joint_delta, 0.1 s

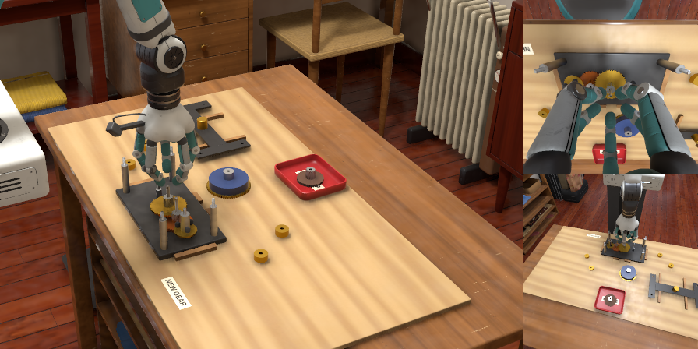R joints -13 27 132 -1 21 -23, 427 81 873, 0 0 -100, 81 58 0, 33, tips 0 -25 146, 24 -8 146, 15 20 146, -15 20 146, -24 -8 147. Torso joints 724. Base. Camera -70 -1248 1748, 39 75 -53, 89 -46 1

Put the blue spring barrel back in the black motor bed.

R496519448501534504501t500500500i500500500m500500500r500500500l500500500 B500500500
